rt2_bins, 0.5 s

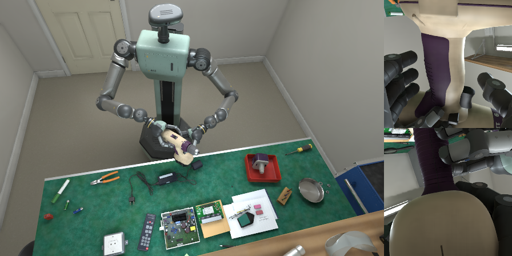R 589 145 1099, 40 88 -27, -87 46 20, 39, tips 0 -34 144, 23 17 145, 0 23 147, -23 30 147. L 588 171 1036, 72 -68 -15, 69 67 27, 75, tips 0 47 145, 23 -45 147, 0 -45 147, -23 -45 147. Camera 1168 194 2083, -56 3 -83, -8 99 9

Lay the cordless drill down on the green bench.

0 128 128 128 128 128 128 207 128 128 128 128 128 128 128 128 128 128 128 128 132 124 127 128 128 128 138 128 124 128 128 134 128 128 133 128 128 133 128
